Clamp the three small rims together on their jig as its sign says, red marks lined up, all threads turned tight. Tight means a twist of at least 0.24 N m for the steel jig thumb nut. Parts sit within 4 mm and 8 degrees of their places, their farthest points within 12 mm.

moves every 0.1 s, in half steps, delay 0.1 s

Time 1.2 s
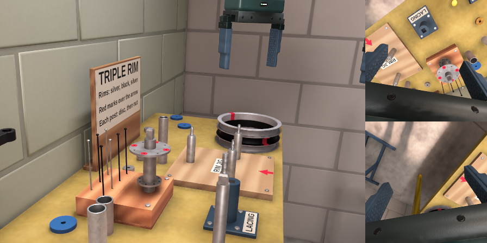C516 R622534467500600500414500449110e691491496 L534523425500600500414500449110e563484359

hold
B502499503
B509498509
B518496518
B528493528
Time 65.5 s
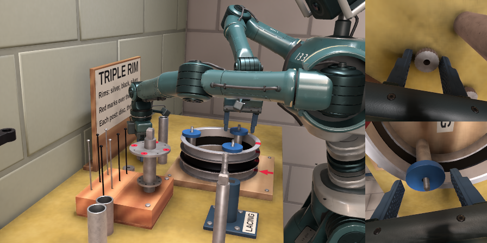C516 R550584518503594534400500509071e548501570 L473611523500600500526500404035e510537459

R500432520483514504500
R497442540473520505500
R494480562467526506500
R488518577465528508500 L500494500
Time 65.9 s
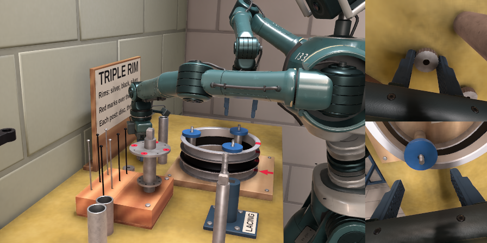C516 R549572524504598518402499522071e562499589 L473611523500600500527500404034e510537459

R478542582467528510500 L500468500
R464548582470526512500 L500434500
R448546578474522511500e588562567 L500406502
R434540574478520511500e571548545 L500394502
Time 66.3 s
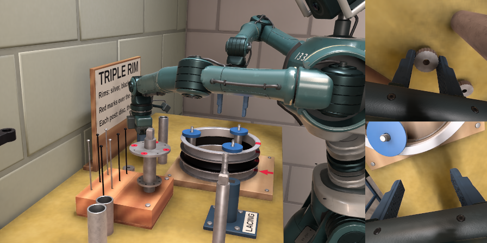C516 R543580541498600494408500540071e583514610 L473602523500600500527500404034e509530457

R425534571481518510500 L500388500
R419530568483516510500 L500386500
R415528564485514510500 L502388500500498498500
R412524562487514510500 L508390497
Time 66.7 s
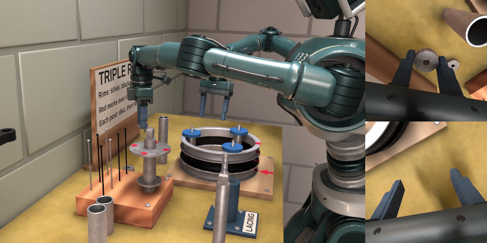C516 R529587554490598482414501550071e589521614 L473581523499600500527500404034e510521456

R408522557489512509500 L527398491500492500500e511436479
R406520555489510509500 L549416482500484500500
R405520553489510509500 L574460475498476500500
R405520553489512509500e458518485 L591506469498472500500
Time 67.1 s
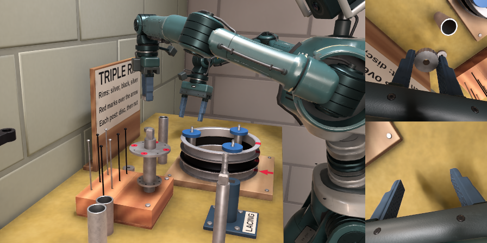C516 R510592567482595474418500558071e586525614 L479560521499600500533501406034e511509452

R405520553489512511500e456518482 L595540467498472500500
R407520553489512511500 L589556469500472498500
R405520553491510511500 L569564476500478498500
R405520551491510511500 L546564486498486500500
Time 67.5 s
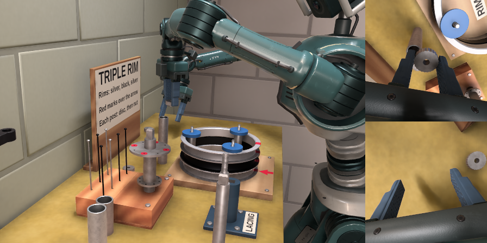C516 R490596579474591468424500565071e577530610 L498565514499600500551501414034e510504439

R416518544491510509500 L523540493498492500500
R431514536491508507500 L508516497
R458506517495504505500
R482500502 L500500500
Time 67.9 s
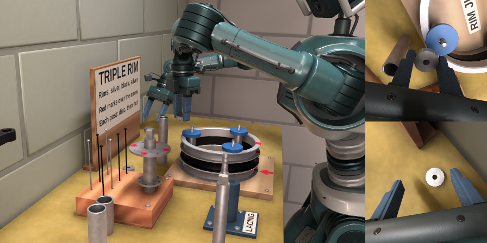C516 R473601589466587465428500569071e565537603 L504574512500600500557500418034e509506437

hold
hold
hold
hold
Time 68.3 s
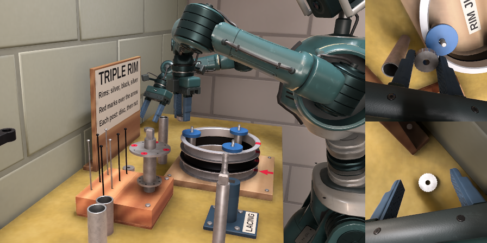C516 R471601590465587464428500570071e564538601 L504574512500600500557500418034e509506437

L521502495
L540504489
L540510489
L527514493
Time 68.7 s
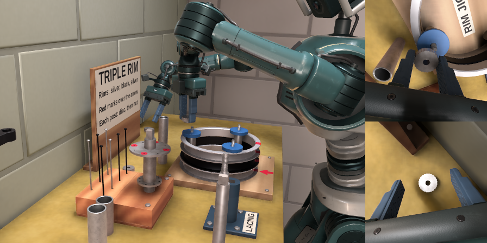C516 R471601590465587464428500570071e564538601 L510575510500600500557500418034e509505436

L512512498
hold
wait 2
L500502500
L500506500
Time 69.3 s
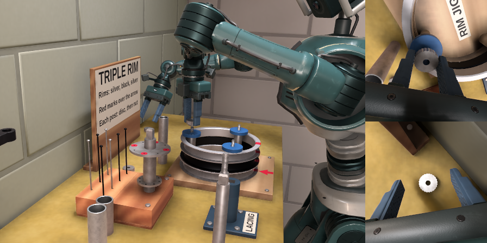C516 R471601590465587464428500570071e564538601 L512577510500600500557500418034e509506436

L502508498
L502508498
L500508500e504496500
L500510500
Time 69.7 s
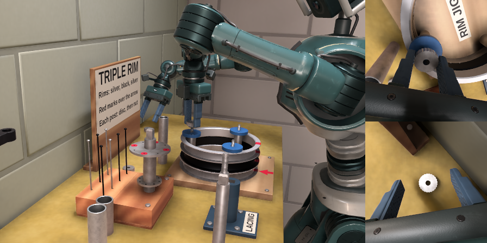C516 R471601590465587464428500570071e564538601 L512579510500600500557500418034e509506436

L500508500
L500508500
L500510500
L500510500
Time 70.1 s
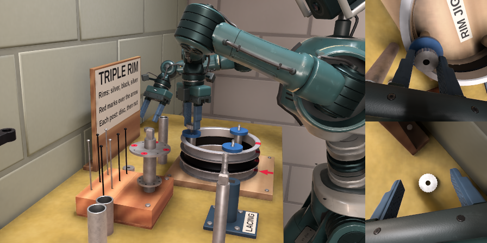C516 R471601590465587464428500570071e564539601 L512581510500600500557500418034e509507436

L500508500
hold
hold
R500522500 L500504500500532500500
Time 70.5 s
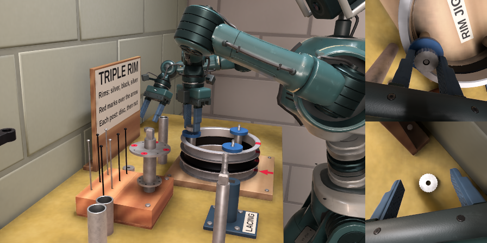C516 R471601590465587464428500570071e564539601 L512581510500600500557500418034e509507436

R500544498 L500502500502564498500
R500552498 L500502500502588498500
R500544498 L500502500502598498500e494518497
R500526498500502500500 L500502500502602498500
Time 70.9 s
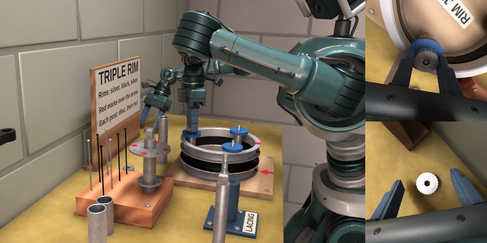C516 R471610589465587464428500570071e563543600 L512581510500600500503500400034e508510436

L500502500502604496500
L500502500502606496500e494516497
L500502500502602496500
L500502500502594498500
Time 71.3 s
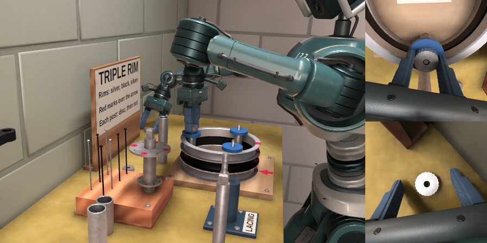C516 R471611589465587465429500570071e563544600 L512581510500600499434499425034e507514435

R500500500 L500502500502578496500
L500502500502546496500
L500502500502518498500
hold
